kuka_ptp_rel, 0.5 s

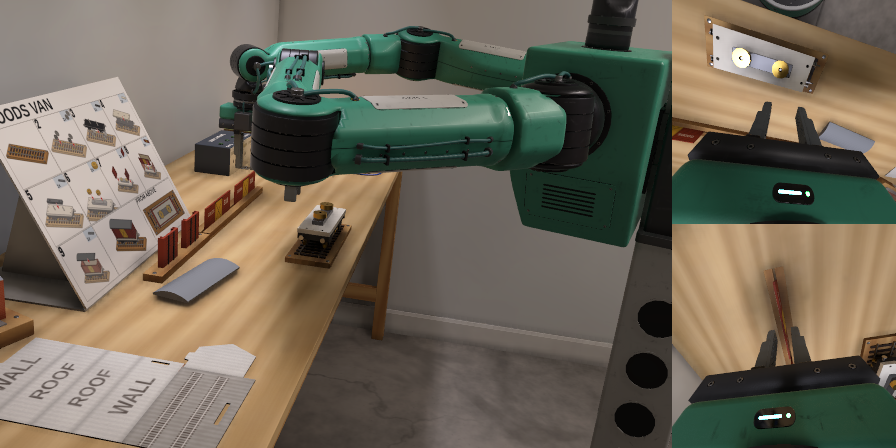R joints 96 -5 -104 47 -76 84 123, 720 73 87, 0 0 -100, -96 -29 0, 21. L joints 87 57 -82 120 91 -95 -95, 495 256 110, -1 -1 -100, -38 93 0, 36. Torso joints 596. Base. Camera -123 1309 463, 42 -85 -32, -88 -47 8

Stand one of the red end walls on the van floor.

R: PTP_REL {A1 0.05, A2 0.07, A3 0.02, A4 0.12, A5 0.01, A6 0.00, A7 0.05}
L: PTP_REL {A1 0.20, A2 0.28, A3 -0.26, A4 -12.81, A5 -1.48, A6 0.26, A7 32.90}
L: GRIP(23.5)
